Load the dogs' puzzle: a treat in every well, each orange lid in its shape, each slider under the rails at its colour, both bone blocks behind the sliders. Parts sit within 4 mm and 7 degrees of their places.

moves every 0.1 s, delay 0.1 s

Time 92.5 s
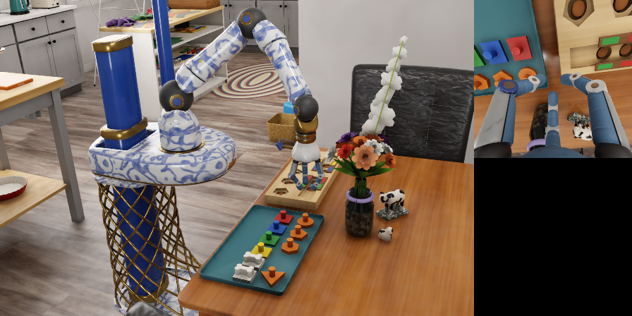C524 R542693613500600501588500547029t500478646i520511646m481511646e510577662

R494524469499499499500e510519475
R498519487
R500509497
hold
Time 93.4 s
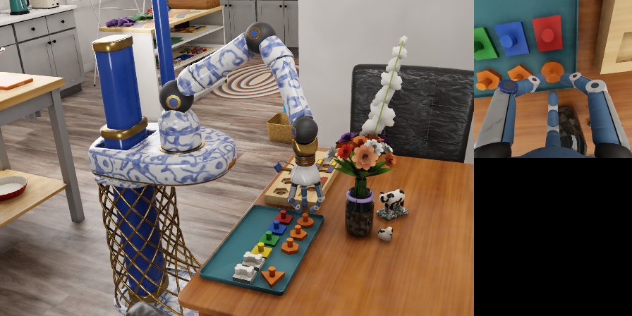C524 R540701601500600500588500548029t500478646i520511646m481511646e513582655

R500521499t500505500i496498500m504498500
R499516500
R499509500t500504500i496498500m504498500
Rt500504500i496498500m504498500
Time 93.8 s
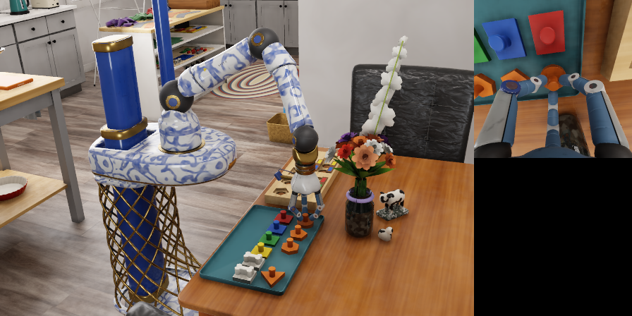C524 R540709601500600500588500548022t500482646i517509646m483510647e515587652

R500500500i496498500m504498500
Rt500505498i494497497m506496497
Rt500501500i499499500m501499500
Rt500503499i496498498m504497498
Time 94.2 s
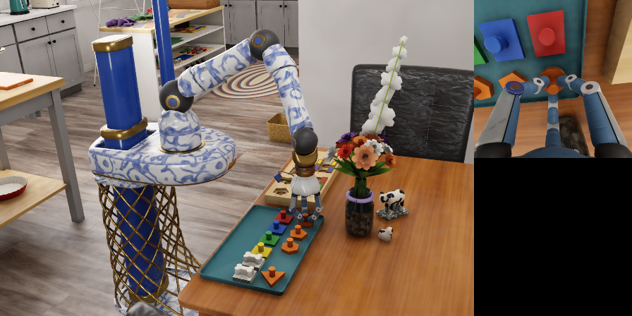C524 R540710601500600500588500548013t500485646i513507646m487507646e516587652

R500495501t500507497i492495496m509495496
R500485504t500510495i488493493m513493493
R502477516500499500500t500509496i489494495m511494494
R505474535500497500500t500507496i491495495m510495494e491478532
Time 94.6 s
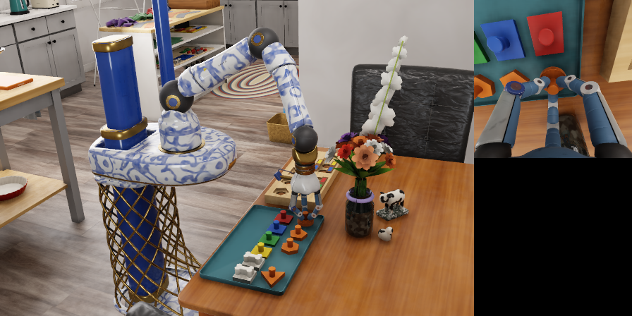C524 R540707602500600500588500548011t500486646i512507646m488507646e515585653

R507477552500496500500t500506497m509495495e490478542
R507485561500495501500i492495496m508495495
R507493564500495501500
R508497564500495501500t500507497m509495495
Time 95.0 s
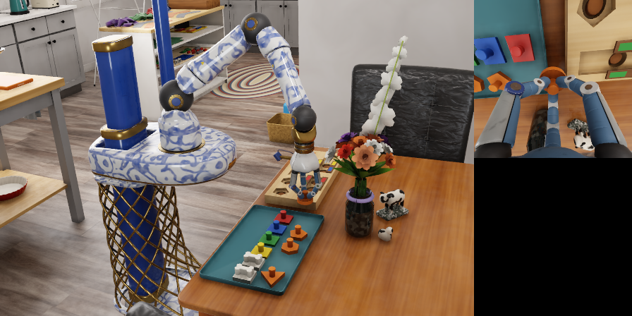C524 R542698624500600500585500553011t500486646i512507646m488507646e509575672

R509498566501495500500i491495495e489494539
R509499565501495500500e489497539
R508500565501494500500e489499538
R508500565500494500500e488500536
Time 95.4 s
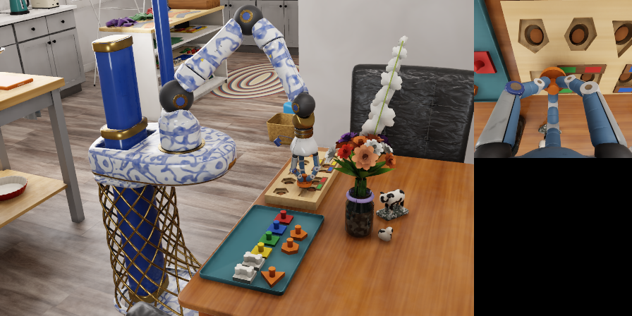C524 R545697648500600500581500558011t500486646i512507646m488507646e505573684

R508501564500495500500e488502534
R508501564501495500500e487504533
R507502564501495501500
R508503563500495500500
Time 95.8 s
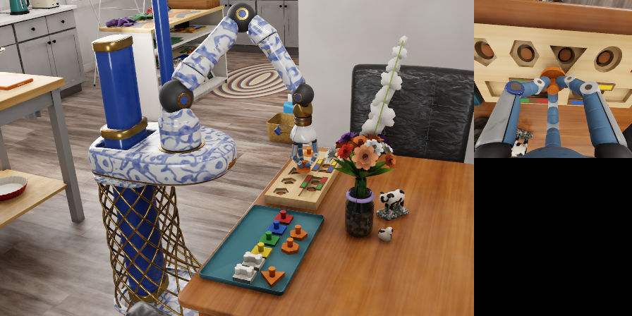C524 R548698675500600500576500564011t500486646i512507646m488507646e499574699

R507505553500496500500
R504507537
R503506520501499500500
R501503509
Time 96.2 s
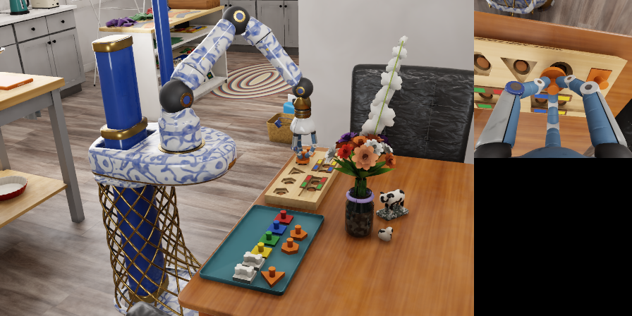C524 R550700698500600499573501569011t500486646i512507646m488507646e495579710

hold
hold
hold
R500502499
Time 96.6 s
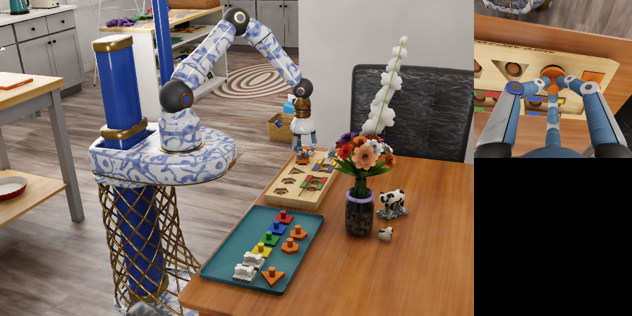C524 R550701699500600500572500569011t500486646i512507646m488507646e495579710

R500504499
R500506499
R500507500e503506503
R500508500e503506504
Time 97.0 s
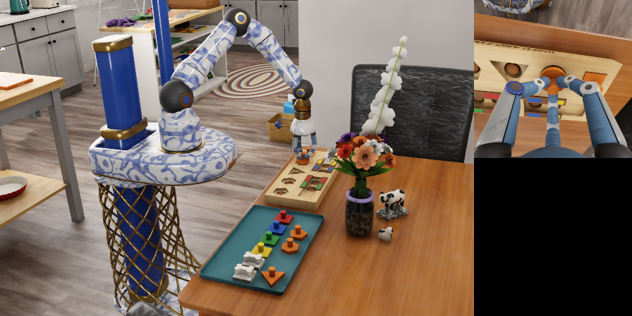C524 R550702699500600500572500569011t500486646i512507646m488507646e496580710

R500508500t500505498i494497497m506496497
Rt500502499i497499499m502499499
R501502499t500500499i499500500m498501501
Rt500499500i501500500
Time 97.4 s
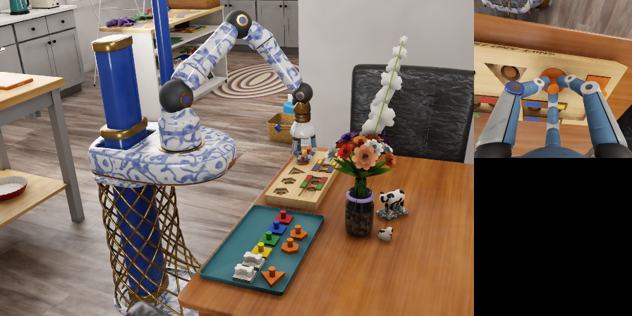C524 R550705699500600500572500569012t500485646i513507646m489507646e497582711

Rt500498499i501501499m498501500
Rt500498500i502501499m498501500
Rt500495500i505503500m495503500
Rt500495501m494503501
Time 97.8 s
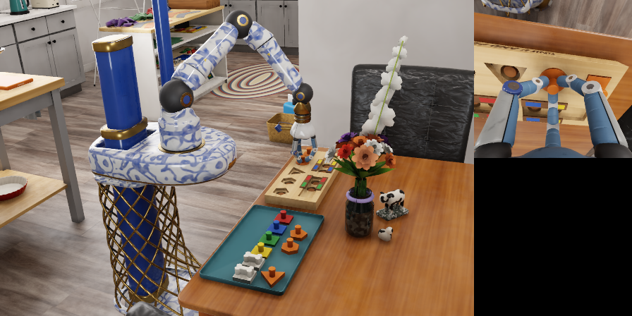C524 R550705699500600500572500569017t500483646i514508645m486508646e497581711

hold
hold
R500500501t500498500
Rm499501500
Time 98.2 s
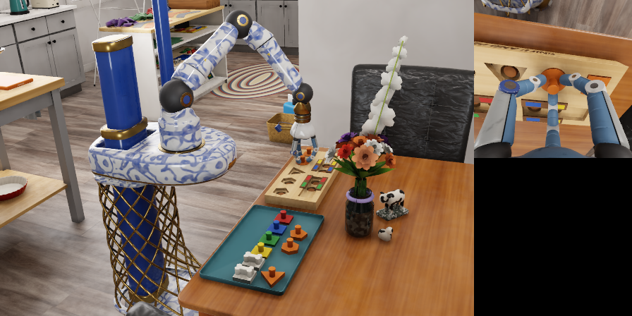C524 R550705699500600500572500569027t500479647i519510646m481510647e497581711

Rt500499500
Ri501501500
hold
R499494500
R499483500500501500500
R499472497500503500500
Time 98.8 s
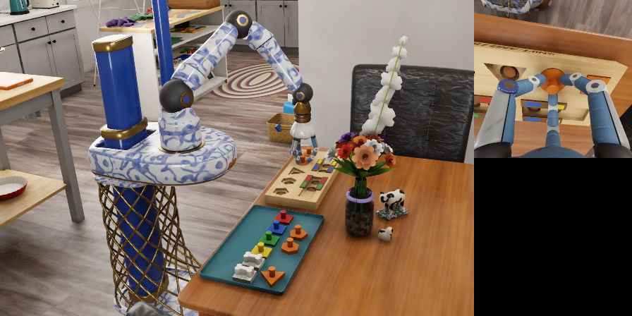C524 R550704699500600500573500569029t500477647i520511646m481511647e496580711

R499465493500505500500
R495470480500507500500
R489482460500508500500e495484484
R485493443500508500500e502488477
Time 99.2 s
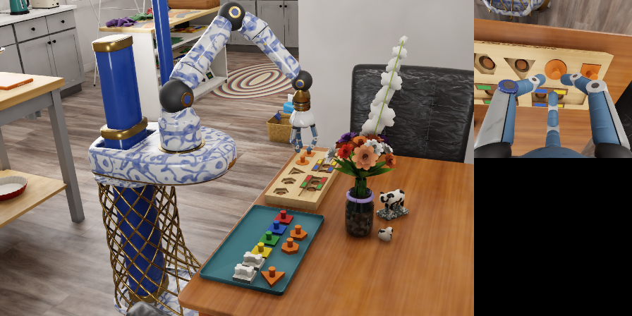C524 R549691694501600500578499563029t500477647i520511646m481511647e491571706

R484498437500509500500e507490472
R483500435499510501500e510492469
R482500435499510501500e511494469
R482500434500510500500e511496468
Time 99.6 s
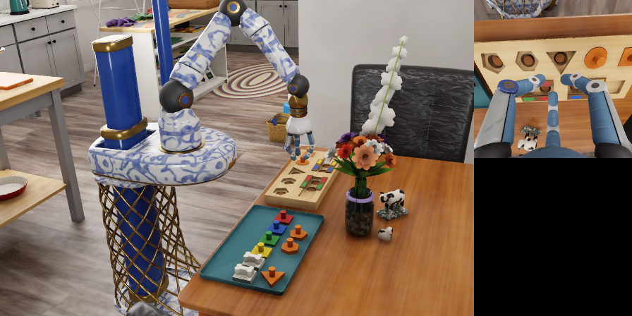C524 R543690671500600500585500553029t500477647i520511646m481511647e494568697

R482500434500511500500
R482500434499511500500
R483500435499511500500
R483500435499511500500e513506466
